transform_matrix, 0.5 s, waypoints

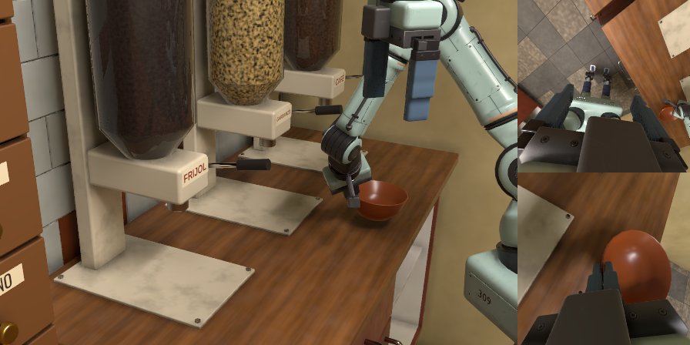R 135 -524 865, -40 -50 -76, -91 18 36, 7. L 363 -6 1252, 0 0 -100, 0 -100 0, 94. Camera 772 663 1467, -30 -87 -38, -95 32 1
right matrix: 0.041 -0.914 -0.403 0.135 -0.845 0.184 -0.502 -0.524 0.533 0.362 -0.765 0.865; gripper: 0.007
left matrix: 1.000 0.000 0.004 0.363 0.000 -1.000 -0.001 -0.006 0.004 0.001 -1.000 1.252; gripper: 0.094

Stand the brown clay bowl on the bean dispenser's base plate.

right matrix: 0.485 -0.867 -0.113 0.300 -0.700 -0.307 -0.645 -0.397 0.525 0.392 -0.756 0.867; gripper: 0.000
left matrix: 1.000 0.000 0.003 0.363 0.000 -1.000 -0.001 -0.005 0.003 0.001 -1.000 1.252
